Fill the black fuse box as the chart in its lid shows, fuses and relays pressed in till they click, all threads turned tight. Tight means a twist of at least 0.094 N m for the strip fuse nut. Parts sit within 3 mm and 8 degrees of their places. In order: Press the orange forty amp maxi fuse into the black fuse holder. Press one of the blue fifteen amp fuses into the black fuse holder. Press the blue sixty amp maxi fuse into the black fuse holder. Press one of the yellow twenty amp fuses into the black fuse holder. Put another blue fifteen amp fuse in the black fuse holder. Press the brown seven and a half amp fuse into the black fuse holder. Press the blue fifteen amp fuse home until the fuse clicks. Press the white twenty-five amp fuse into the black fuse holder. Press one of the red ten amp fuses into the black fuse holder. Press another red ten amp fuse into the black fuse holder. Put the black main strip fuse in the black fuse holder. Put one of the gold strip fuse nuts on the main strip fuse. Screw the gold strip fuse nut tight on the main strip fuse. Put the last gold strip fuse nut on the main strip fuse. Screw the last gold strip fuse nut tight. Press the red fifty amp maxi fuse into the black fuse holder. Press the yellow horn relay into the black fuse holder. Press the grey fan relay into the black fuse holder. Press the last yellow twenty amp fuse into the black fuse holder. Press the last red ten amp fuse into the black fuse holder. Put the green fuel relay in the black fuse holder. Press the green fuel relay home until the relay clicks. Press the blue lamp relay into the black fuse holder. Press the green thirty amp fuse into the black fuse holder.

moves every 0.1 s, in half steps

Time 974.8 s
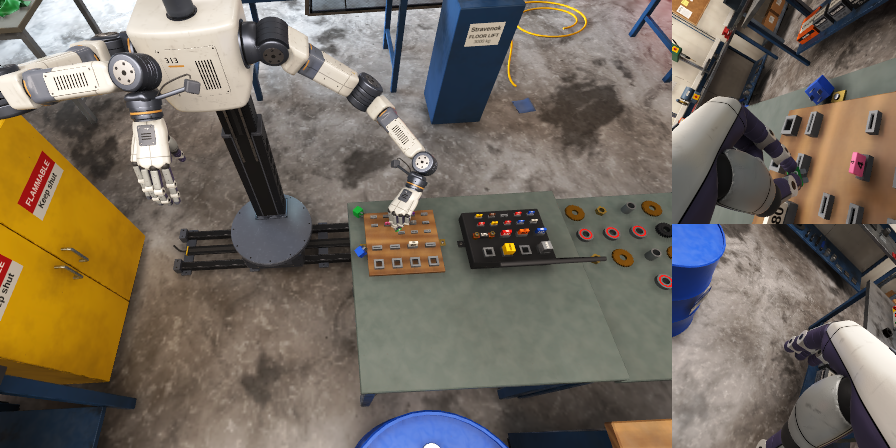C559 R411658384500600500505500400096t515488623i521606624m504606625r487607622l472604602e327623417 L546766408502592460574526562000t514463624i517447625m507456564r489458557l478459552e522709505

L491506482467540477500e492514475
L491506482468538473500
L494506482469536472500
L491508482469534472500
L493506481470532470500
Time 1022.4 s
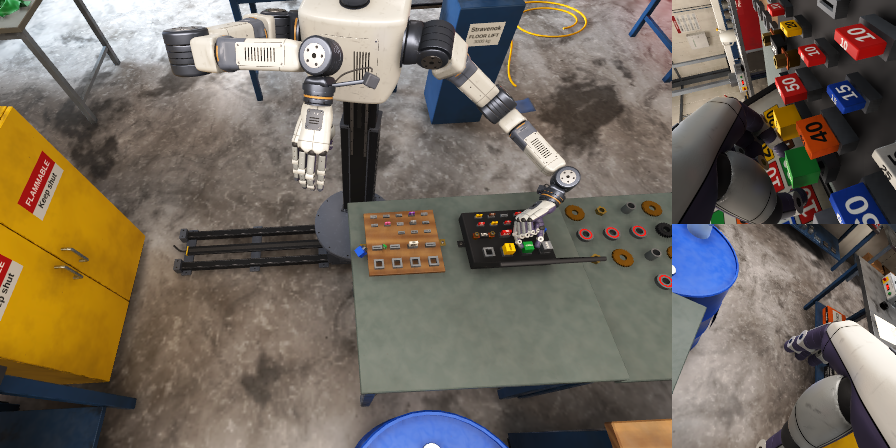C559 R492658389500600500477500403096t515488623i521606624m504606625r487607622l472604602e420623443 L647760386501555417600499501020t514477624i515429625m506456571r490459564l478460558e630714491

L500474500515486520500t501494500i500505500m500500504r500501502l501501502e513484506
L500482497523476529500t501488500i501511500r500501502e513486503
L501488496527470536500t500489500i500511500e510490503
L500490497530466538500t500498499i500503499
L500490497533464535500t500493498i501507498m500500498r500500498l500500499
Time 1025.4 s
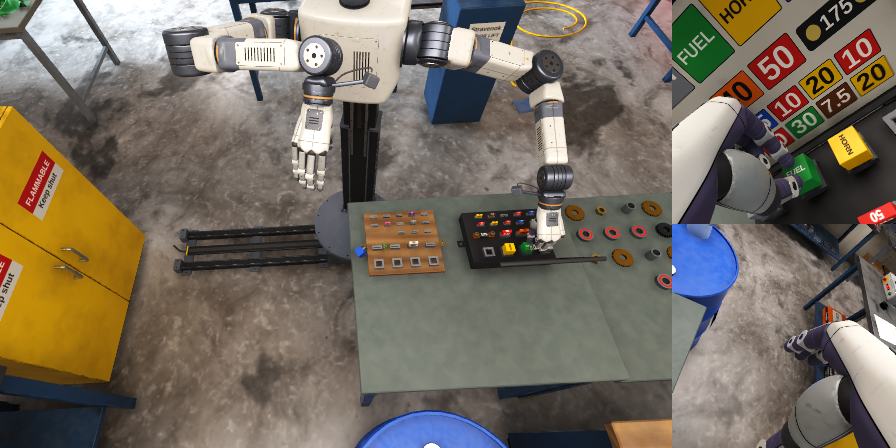C559 R492658389500600500477500403096t515488623i521606624m504606625r487607622l472604602e420623443 L647758385499600500498500600000t515465624i516442625m506456574r490460566l478461560e649681487

L506532515507500501500
L508542522510500501500
L509550523
L511556525512498502500t500502500
L512556526513498500500t500502500i501503499
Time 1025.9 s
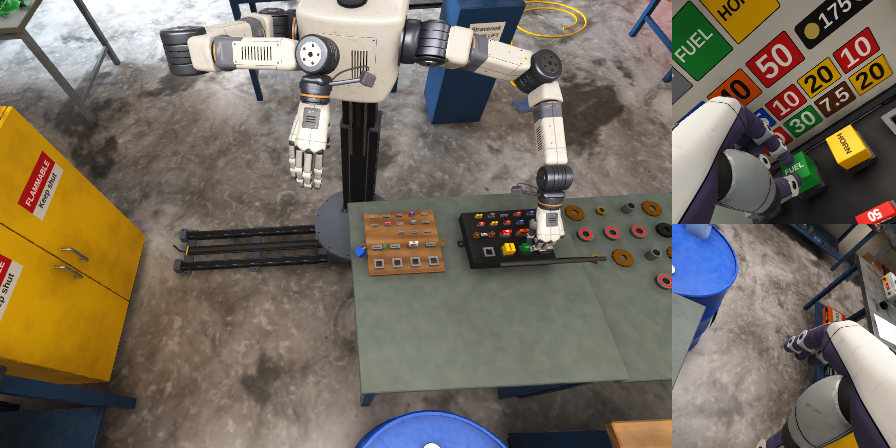C559 R491658390501600500477500403096t515488623i521606624m504606625r487607622l472604602e420623443 L647759385499600499497501600001t515463624i515439626m506456574r490460566l478461560e649681486

hold
Li501504500
Li500503500
L506550524
L503538518510500501500
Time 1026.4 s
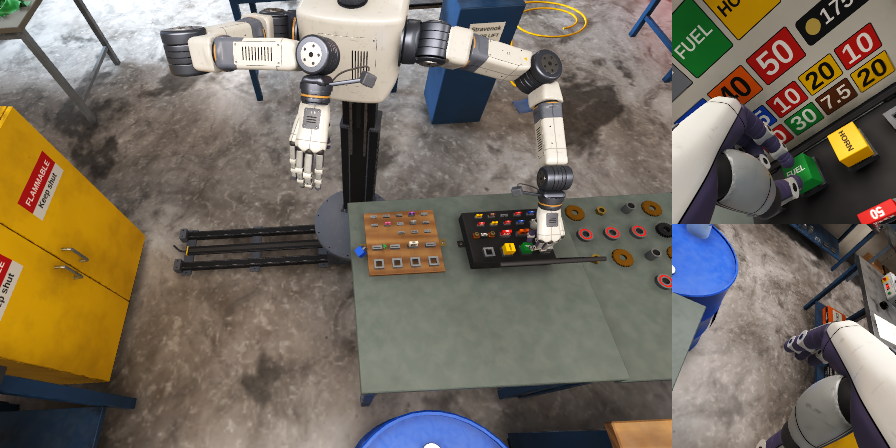C559 R491658390500600500477500403096t515488623i521606624m504606625r487607622l472604602e420623443 L647759386499600500497500600001t515465624i516442625m506456574r490460566l478461560e649682486

L500524513507500501500
L497506503503500500500i500502500
L494488498501500498500i500503500
L494472495500500500500
L495460496i500500501
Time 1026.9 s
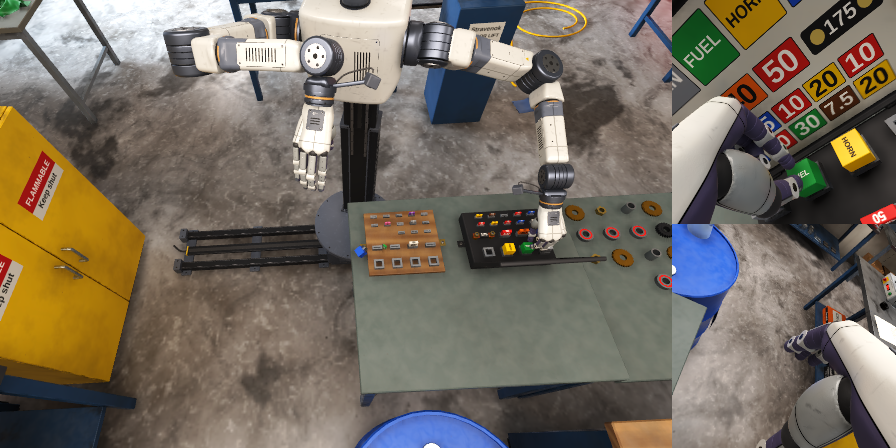C559 R492658389500600500477500403096t515488623i521606624m504606625r487607622l472604602e421623443 L647756385499600499497501600000t515465624i516443625m506456574r490460566l478461560e649682488

L497474500i500499500
Li500499500
L500500500
Li500499500
L497502500500502500500t500505500i499493500
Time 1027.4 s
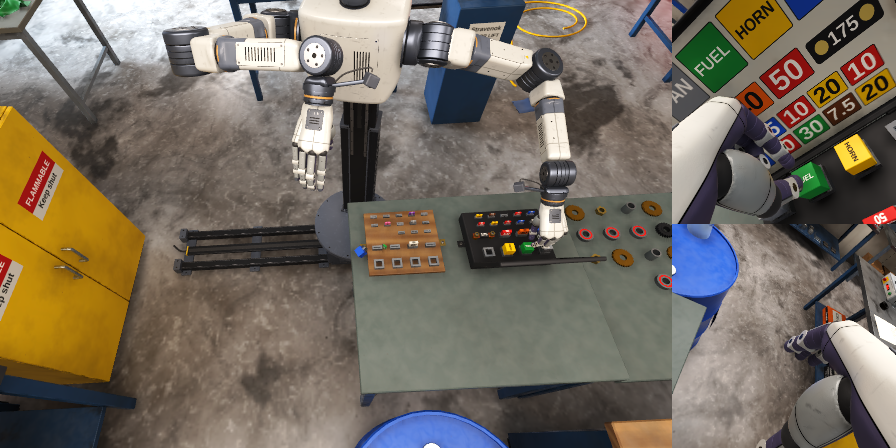C559 R492658389500600500477500403096t515488623i521606624m504606625r487607622l472604602e420623443 L646753385499600499497501600001t515465624i516442626m506456574r490460566l478461560e649681488

L480502502501512498500t500515500i499484500
L459504502501524498500
L429506504501540498500t500509500e505480481
L408510504501552498500
L397512505503560497500
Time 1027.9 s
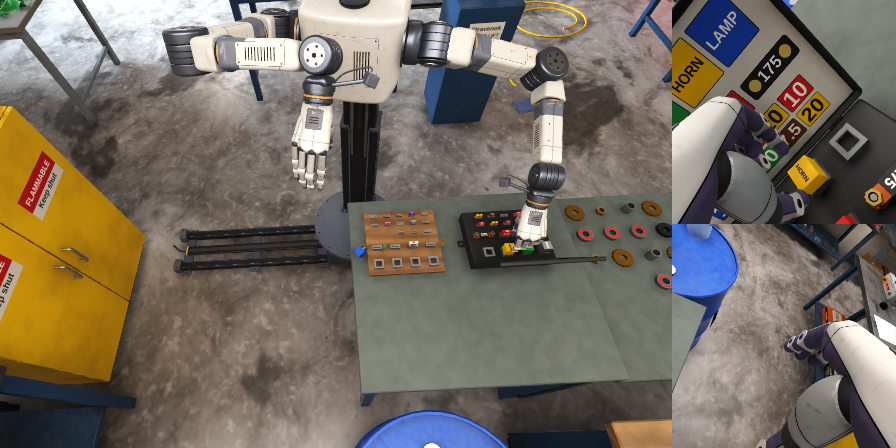C559 R492658389500600500477500403096t515488623i521606624m504606625r487607622l472604602e420623443 L633755386501600501525499597022t515479624i515427626m506456574r490460566l478461560e650678484

L394512505503560500500
L398510506503558500500
L407508506503554500500
L410508505503552500500
L412508505503550500500
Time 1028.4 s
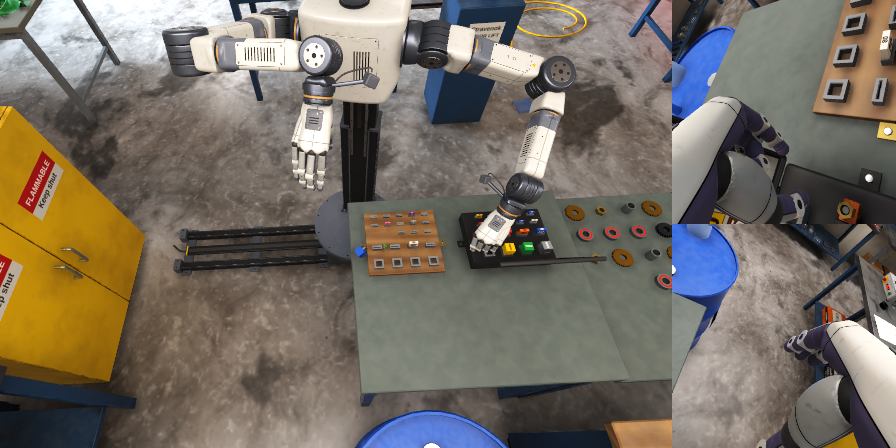C559 R492658389500600500477500403096t515488623i521606624m504606625r487607622l472604602e420623443 L604758387504600502573496568023t515480624i515427626m506456574r490460566l478461560e649675471

L407510506504554501500
L401510506504558501500
L394510505506560499500
L391510506506560499500
L391510503504560501500
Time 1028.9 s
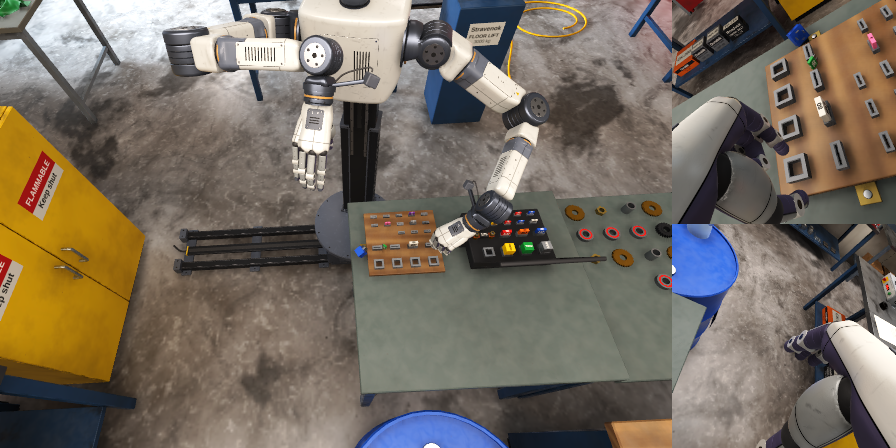C559 R492658389500600500477500403096t515488623i521606624m504606625r487607622l472604602e420623443 L577760388506600504598494520023t515480624i515427626m506456574r490460566l478461560e638696460

L390510504504562501500
L394508505506562499500
L391510506507562501500
L391510506507562501500
L390510507507560501500
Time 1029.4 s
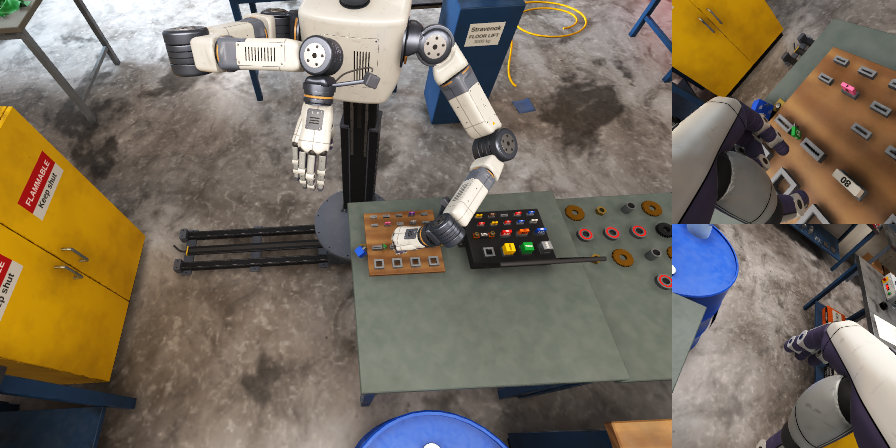C559 R492658389500600500477500403096t515488623i521606624m504606625r487607622l472604602e420623443 L548763389508600506593495462023t515480624i515427626m506456574r490460566l478461560e615709441

L393510507507560501500
L393512507507562501500
L393510507509562502500
L394510505509558502500
L405512504506552502500
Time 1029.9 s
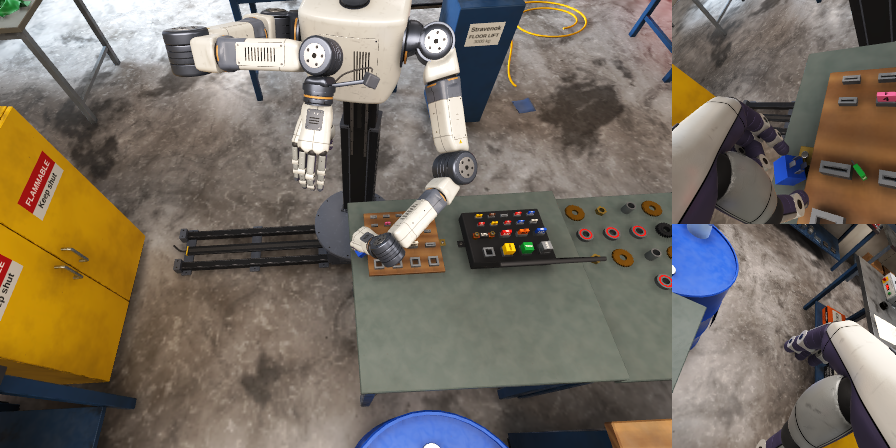C559 R492658389500600500477500403096t515488623i521606624m504606625r487607622l472604602e420623443 L519766391510599508558501419023t515480624i515427626m506456574r490460566l478461560e583711424

L434518505504538501500
L465522505503520500500
L487516503500508500500
hold
hold
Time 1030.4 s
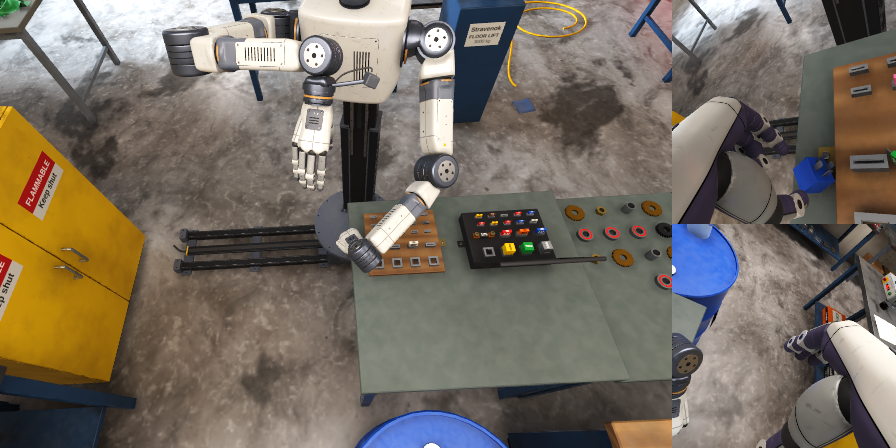C559 R492658389500600500477500403096t515488623i521606624m504606625r487607622l472604602e420623443 L512769391511599508546502411023t515480624i515426626m506456574r490460566l478461560e569709421

hold
L507518504502500501500
L516536508502502501500
L515542507
L507534504
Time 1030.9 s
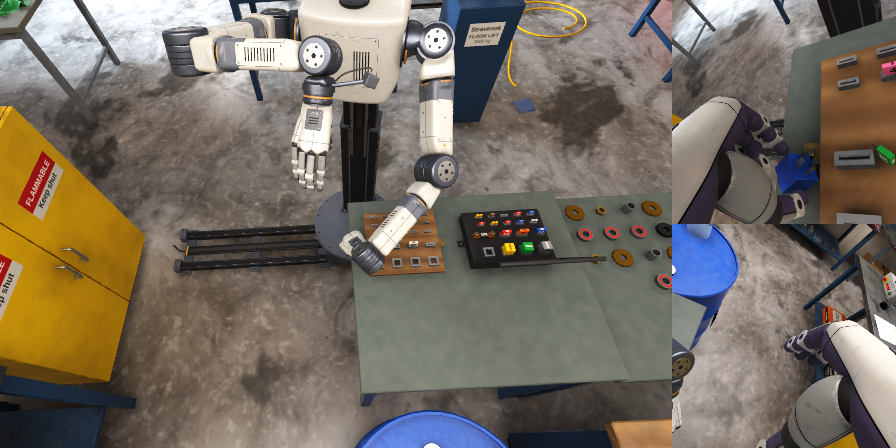C559 R492658389500600500477500403096t515488623i521606624m504606625r487607622l472604602e420623443 L515776392511599509546503411023t515480624i515426626m506456574r490460566l478461560e569711422

L502520501
L500508500500502500500
L500500500
Lt500494500i500506500
hold
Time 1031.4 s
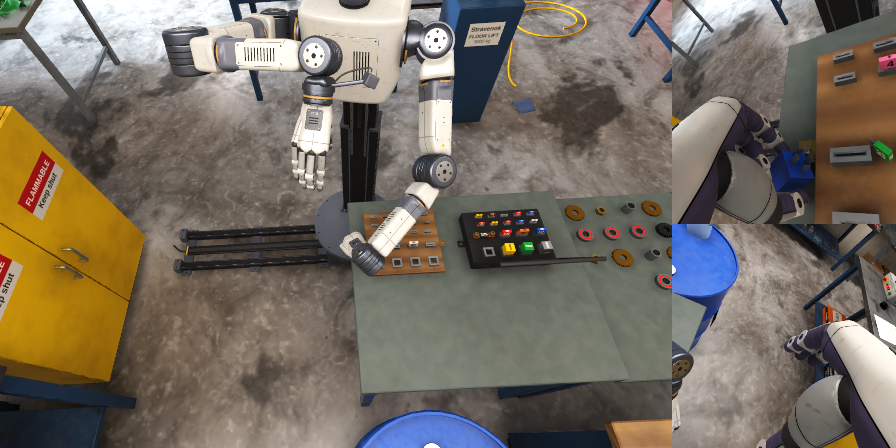C559 R492658389500600500477500403096t515488623i521606624m504606625r487607622l472604602e420623443 L515778393511599509545503411019t515477624i515429626m506456574r490460566l478461560e568711422

Li500506500
Lt500496500i500506500
Lt500496500i500506500
Lt500499500i500504499
Lt500494498i501508497m500500499r500500499l500500499
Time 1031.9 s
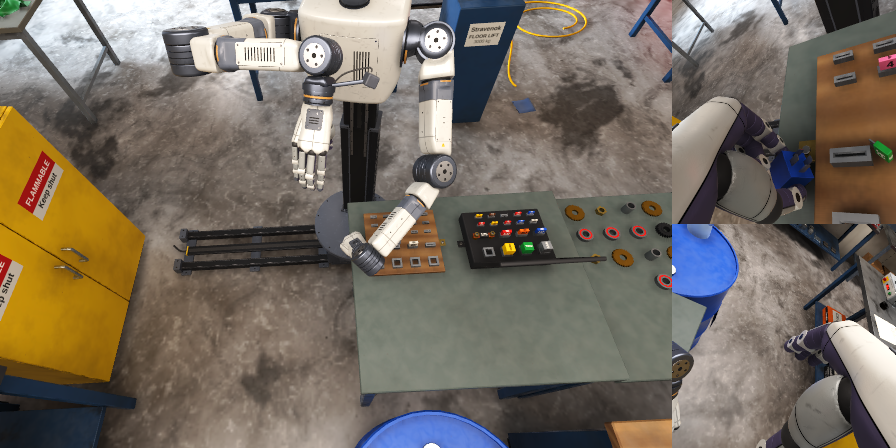C559 R492658389500600500477500403096t515488623i521606624m504606625r487607622l472604602e420623443 L515778393511599509545503411014t515474625i515434626m506456574r490460566l478461560e569711422

Lt501488497i502513496m500500497r500500497l501500497
Lt501485496i502513496
L500490500t502484496i502513496m500500497r500500497l501499497
L500480500m500500497r500500497l501499497
L500468500m500500497
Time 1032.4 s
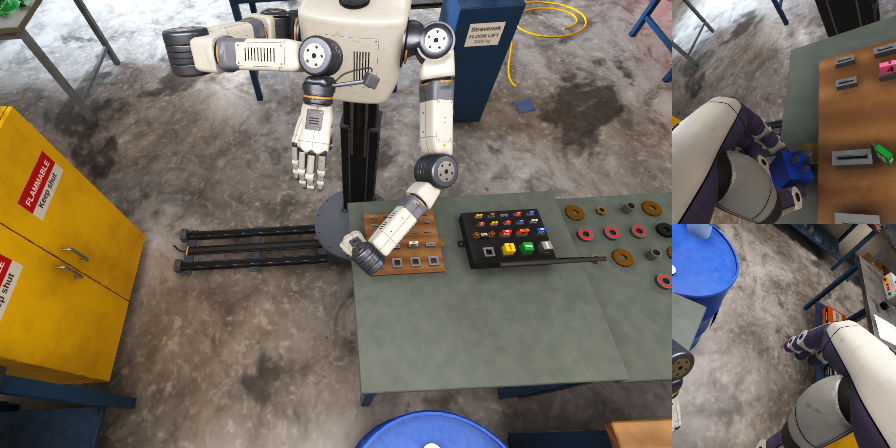C559 R492658389500600500477500403096t515488623i521606624m504606625r487607622l472604602e420623443 L515775393511599509545503411012t515473624i515435625m507456569r490460561l479460555e569711422

L500464500m500500497r500500497l500500498
L500474500
Lt501485496m500500497r500499497l500500498
hold
Lm500500497r500499498l500499498
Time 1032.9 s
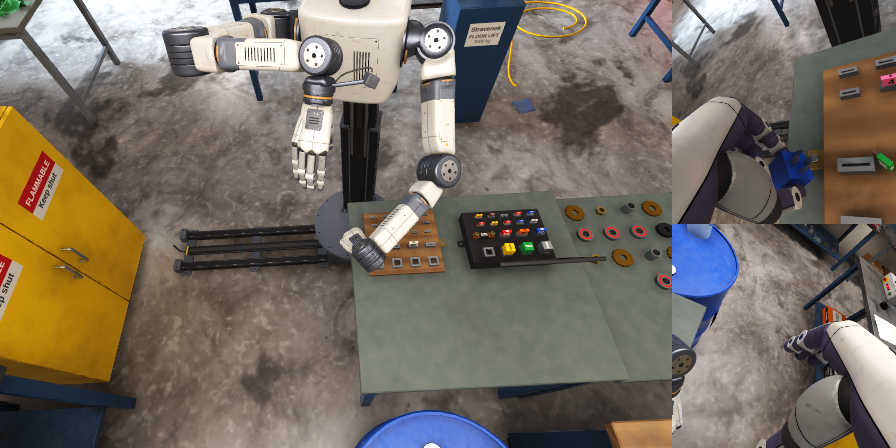C559 R492658389500600500477500403096t515488623i521606624m504606625r487607622l472604602e420623443 L515771393511599509545503411012t515473624i515435625m507456565r490459558l479460552e571710422

L501500498500498500500
L506496489494490501500
L514490480489482501500m500499498r500499499l500499499
L524484468482470503500
L530480457475460505500
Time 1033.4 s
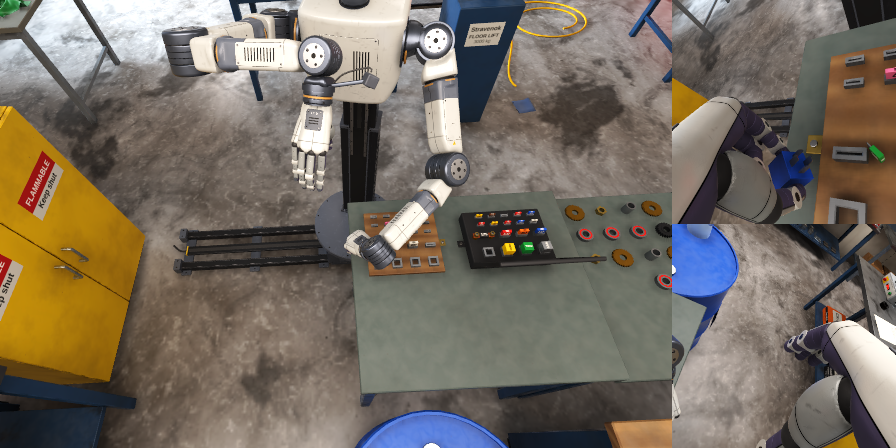C559 R492658389500600500477500403096t515488623i521606624m504606625r487607622l472604602e420623443 L518768387509600500560495420013t515473624i515435625m507455562r490458556l478458551e578711423

L534480453472452505500r499499499
L531482456475450502500
L528490461478448498500e554500516
L521498468485448493500
L518502476489446488500
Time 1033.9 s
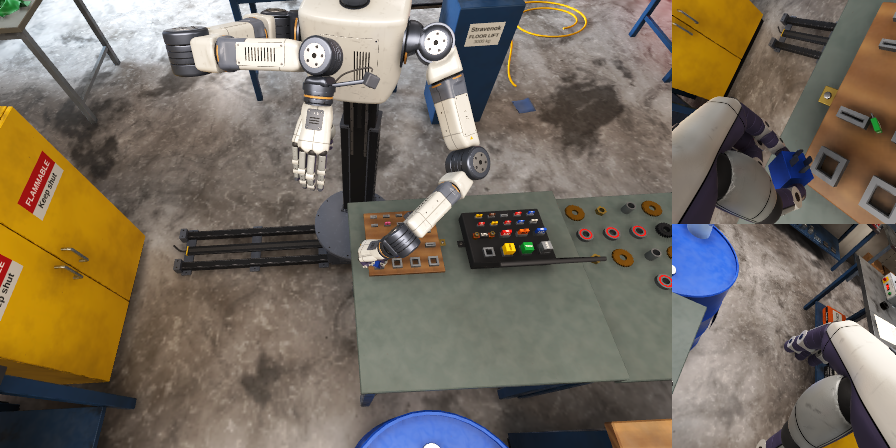C559 R492658389500600500477500403096t515488623i521606624m504606625r487607622l472604602e420623443 L526765376516598486589480458013t515473624i515435625m507455562r490457556l478458551e593711428

L514506480492446485500
L513508482491448482500
L513508482490448481500
L513510485487448481500
L513510485484448484500
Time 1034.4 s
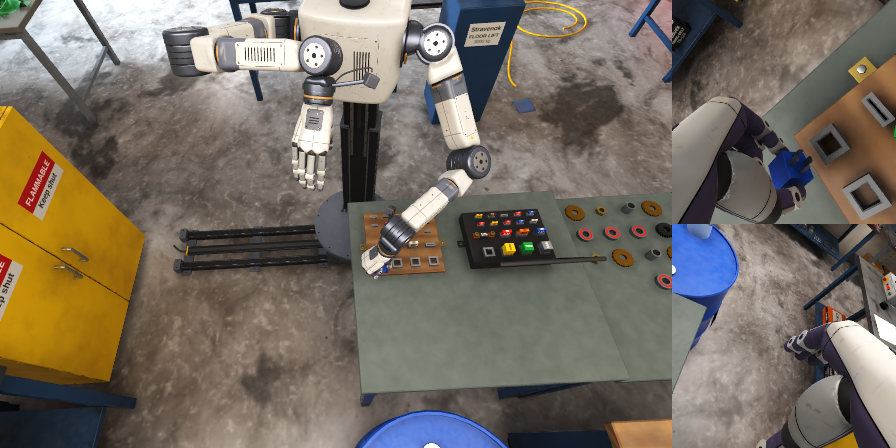C559 R492658389500600500477500403096t515488623i521606624m504606625r487607622l472604602e420623443 L531768371537592490593463507013t515473624i515435625m507455562r490457556l478458551e595713430

L516510484483448489500
L518510484482448493500
L518510484480448496500
L520510485479446501500
L520508485478448505500
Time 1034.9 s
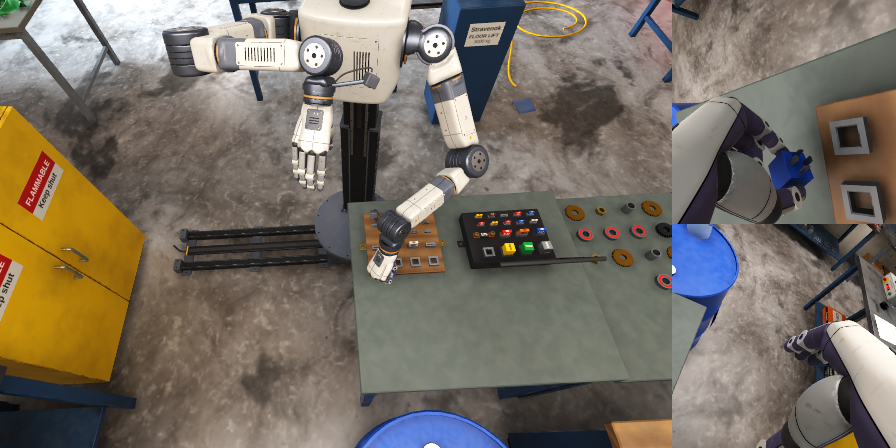C559 R492658389500600500477500403096t515488623i521606624m504606625r487607622l472604602e420623443 L536770367544589495576465555013t515473624i515435625m507455562r490457556l478458551e595717434

L522508487478448505500
L523508485479448506500
L520510485479448506500
L520510485479448506500
L520510485479448506500
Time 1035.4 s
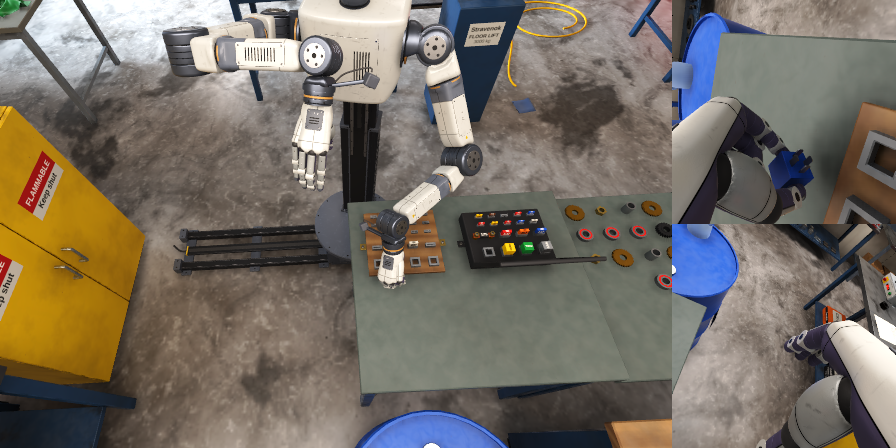C559 R492658389500600500477500403096t515488623i521606624m504606625r487607622l472604602e420623443 L542772364541591498541483590013t515473624i515435625m507455562r490457556l478458551e594722441

L523508485479448506500
L521508484481448505500
L519512487483452504500
L517514488486458504500
L511520493492474501500
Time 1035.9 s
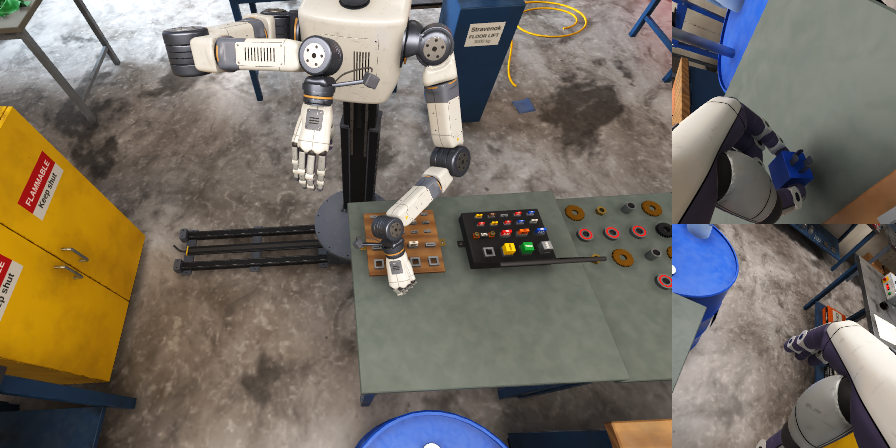C559 R492658389500600500477500403096t515488623i521606624m504606625r487607622l472604602e420623443 L547776360537593501500499600013t515473624i515435625m507455562r490457556l478458551e587727445

L505524497496488499500
L501518498
L500506500
L499500502500500500500
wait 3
L500502500t501489497i501510497
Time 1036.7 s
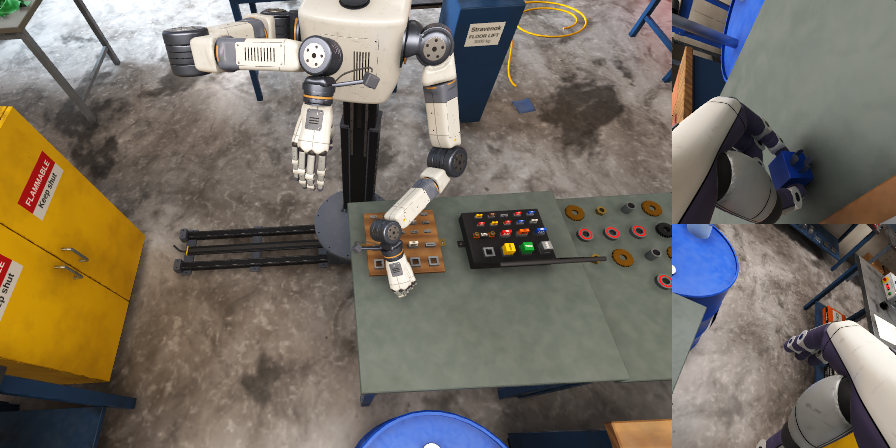C559 R492658389500600500477500403096t515488623i521606624m504606625r487607622l472604602e420623443 L547779360537593501497500600013t515473624i515435625m507455562r490457556l478458551e585728445

Lt500496499i500503499
Lt500501500i500499500
Lt500503500i500497500
Lt500504500i500497500
hold
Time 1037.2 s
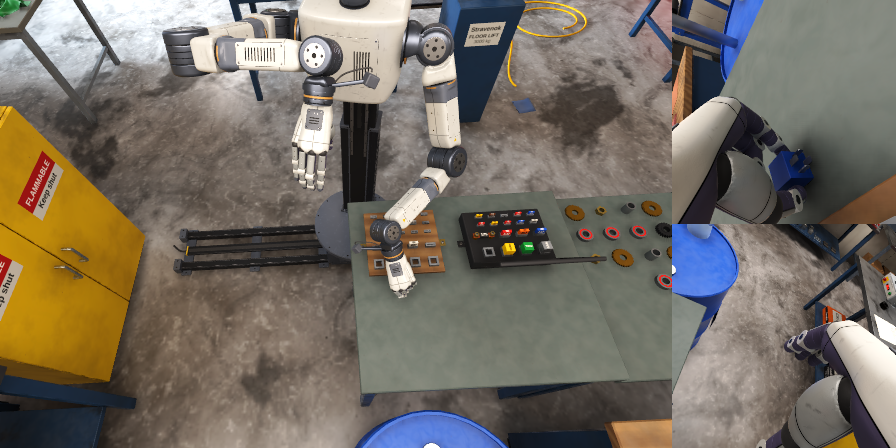C559 R492658389500600500477500403096t515488623i521606624m504606625r487607622l472604602e420623443 L547779360537593501497500600017t515476624i515432625m507455562r490457556l478458551e585728445

Lt500501500i500498500m500501503r500501502l500501502
Lm500502507r500501503l500501503
L500498500i500499500m500502508r500502507l501502506
L500482500500500503500i500499500m500501507l501501504
L503468500501500506500m499499505
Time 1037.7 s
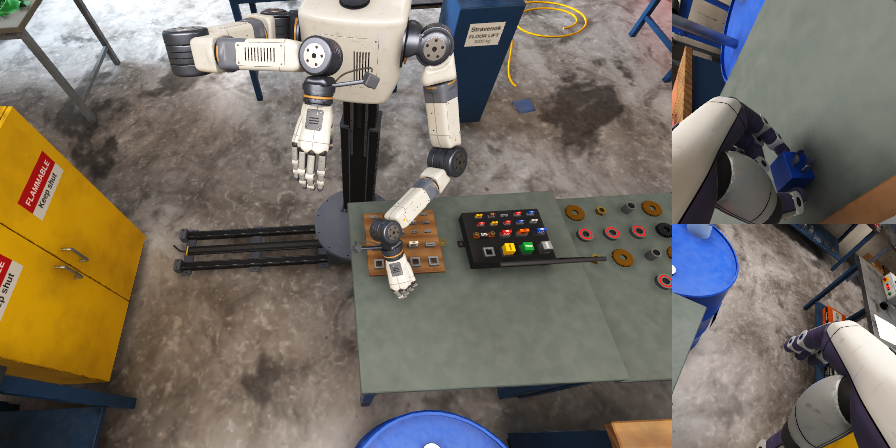C559 R492658389500600500477500403096t515488623i521606624m504606625r487607622l472604602e420623443 L547777360537593501497500600018t515477624i515430625m507458570r490460562l478460556e586728445

L511470499501500524500r500500502l500500502e538494508
L520480501500500544500t500503500i500498500r500500502e559496523
L526486500500500557500i500498500m500500501r500500502
L526490500500500560500m500500501r500500502l501500502
L526492500500500560500
